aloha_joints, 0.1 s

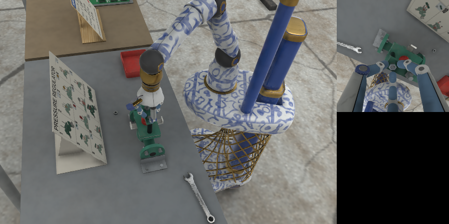R joints -42 24 19 84 -8 73 127, 334 400 223, 0 0 -100, 41 -91 0, 24, tips 0 -20 147, 17 10 147, -17 10 147. Torso joints 528. Base. Camera 221 1095 1063, 4 -65 -76, -99 -14 7
[-0.733, 0.415, 0.328, 1.467, -0.138, 1.282, 2.224, 0.17, 0.000, -0.020, 0.147, 0.017, 0.010, 0.147, -0.017, 0.010, 0.147, 0.528, 0.000, 0.000, 0.000]

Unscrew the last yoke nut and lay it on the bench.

[-0.731, 0.415, 0.328, 1.473, -0.138, 1.275, 2.221, 0.17, 0.000, -0.020, 0.147, 0.017, 0.010, 0.147, -0.017, 0.010, 0.147, 0.528, 0.000, 0.000, 0.000]
